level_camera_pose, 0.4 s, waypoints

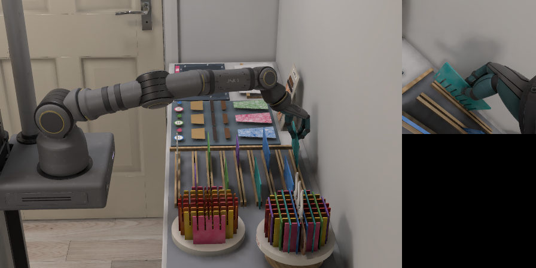R 271 906 1618, 0 100 0, 100 0 3, 0, tips 13 33 104, 18 44 104, 2 43 103. Base. Camera 1811, 0 49 87, 100 0 0
R568727655500600500600500503000t500500500i500500500m500500500 B500500500

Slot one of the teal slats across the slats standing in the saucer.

R560708643500600500600500503000t500507500i499499501m502501501
